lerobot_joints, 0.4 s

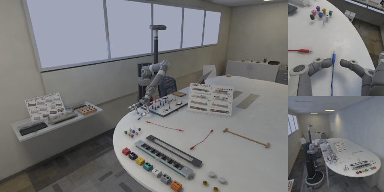R joints -27 69 -55 89 60 15 77, 797 -229 43, 48 -52 -71, -64 -76 11, 20, tips 0 -23 157, 30 125 157, 0 21 160, -30 124 157. Torso joints 973. Base. Camera 2302 -458 798, -92 17 -35, 19 98 -2
{"j1.pos": -27.5, "j2.pos": 68.7, "j3.pos": -55.2, "j4.pos": 88.6, "j5.pos": 59.9, "j6.pos": 15.4, "j7.pos": 77.1, "grip.pos": 13, "thumb_x.pos": 0.0, "thumb_y.pos": -22.8, "thumb_z.pos": 157.4, "index_x.pos": 30.3, "index_y.pos": 124.7, "index_z.pos": 156.8, "middle_x.pos": 0.0, "middle_y.pos": 20.6, "middle_z.pos": 160.1, "ring_x.pos": -30.3, "ring_y.pos": 124.4, "ring_z.pos": 156.7, "t1.pos": 973.4, "forward.pos": 0.0, "left.pos": 0.0, "turn_left.pos": 0.0}

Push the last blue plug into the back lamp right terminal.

{"j1.pos": -25.0, "j2.pos": 73.3, "j3.pos": -54.9, "j4.pos": 83.8, "j5.pos": 60.4, "j6.pos": 15.5, "j7.pos": 78.7, "grip.pos": 13, "thumb_x.pos": 0.0, "thumb_y.pos": -22.7, "thumb_z.pos": 157.5, "index_x.pos": 30.3, "index_y.pos": 124.3, "index_z.pos": 157.3, "middle_x.pos": 0.0, "middle_y.pos": 21.0, "middle_z.pos": 159.8, "ring_x.pos": -30.3, "ring_y.pos": 124.4, "ring_z.pos": 156.6, "t1.pos": 973.5, "forward.pos": 0.0, "left.pos": 0.0, "turn_left.pos": 0.0}
